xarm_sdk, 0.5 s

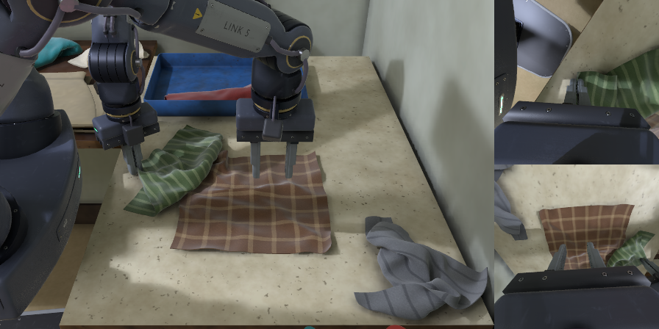R 512 -74 132, 1 10 -100, -99 12 0, 40. L 270 121 14, 4 0 -100, 90 43 3, 3. Base. Camera 398 -712 611, 9 80 -59, 99 -11 0
right.set_servo_cartesian([511.6, -74.2, 131.7, 179.9, 5.7, -96.7])
right.set_gripper_position(309)
left.set_servo_cartesian([269.8, 121.3, 13.5, 178.2, 1.0, 115.7])
left.set_gripper_position(20)
base.move(0.0, 0.0, 0.0)

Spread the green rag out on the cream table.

right.set_servo_cartesian([511.8, -74.1, 131.6, 179.9, 5.7, -96.7])
left.set_servo_cartesian([270.1, 117.0, 29.6, 177.0, -0.2, 118.6])
left.set_gripper_position(25)
